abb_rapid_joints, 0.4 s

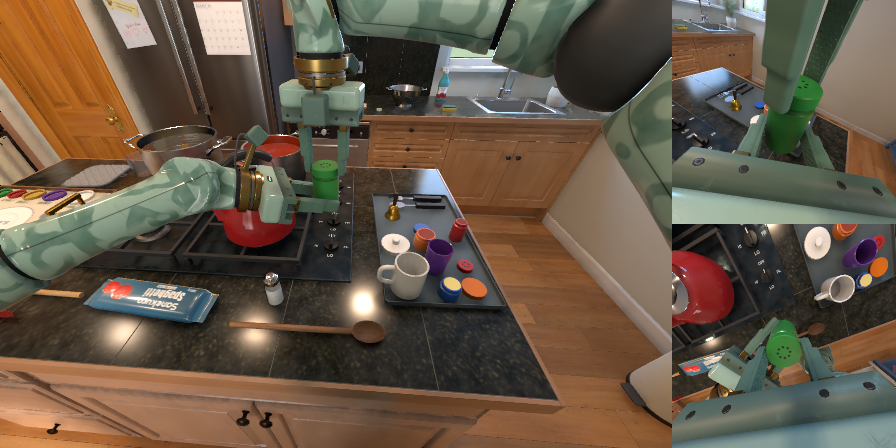R joints 127 11 -107 67 -97 116 -142, 520 -64 319, 0 -1 -100, -41 -91 1, 46. L joints 84 30 -77 96 120 -36 -23, 520 -65 255, 17 -93 -31, -98 -18 0, 45. Torso joints 370. Base. Head -10 39. Camera 140 -15 504, 76 -13 -63, -17 -98 0
T_ROB_R: MoveAbsJ [127.1,10.9,-106.6,66.6,-96.7,115.7,-142.2], vmax, fine, tool0;
T_ROB_R: g_MoveTo 45.7;
T_ROB_L: MoveAbsJ [83.6,30.3,-76.7,96.3,119.9,-35.5,-22.6], vmax, fine, tool0;
T_ROB_L: g_MoveTo 44.7;
Set_torso [369.9];
Set_base [0.0,0.0,0.0];
Set_head [-10.0,39.0];

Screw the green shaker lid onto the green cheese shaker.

T_ROB_R: MoveAbsJ [125.3,11.6,-103.6,67.0,-100.2,117.5,-91.5], vmax, fine, tool0;
T_ROB_R: g_MoveTo 35.8;
T_ROB_L: MoveAbsJ [83.3,30.3,-76.4,96.3,120.1,-35.4,-22.9], vmax, fine, tool0;
T_ROB_L: g_MoveTo 34.7;
Set_torso [370.8];
Set_base [0.0,0.1,0.0];
